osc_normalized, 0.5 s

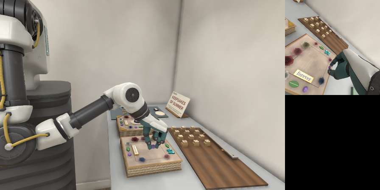R 409 -314 96, 0 0 -100, 98 -19 0, 3, tips 15 34 125, 16 59 126, 7 44 65, -10 42 58, -21 41 52. Base. Camera 143 -733 398, 43 87 -23, 90 -43 5

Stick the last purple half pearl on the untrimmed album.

[0.000, -0.002, -0.001, 0.000, 0.000, 0.000, 1.00, 0.009, 0.002, -0.005, 0.000, 0.000, 0.000, 0.000, 0.000, 0.000, 0.000, 0.000, 0.000, 0.000, 0.000, 0.000, 0.000, 0.006, -0.016]
